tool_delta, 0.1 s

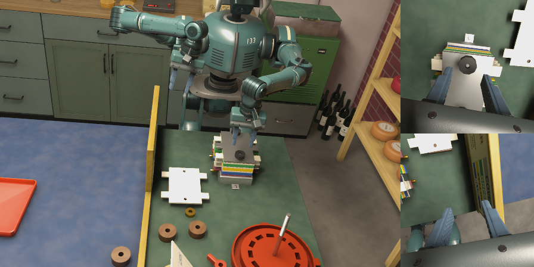R 7 718 1208, -19 97 -12, -98 -20 -8, 45. L 234 812 1054, 1 100 -1, -100 1 8, 45. Base. Camera 989, 7 60 80, 99 -11 0

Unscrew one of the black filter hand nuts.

R492489510510494512500 L501501527500500491500 B500500500
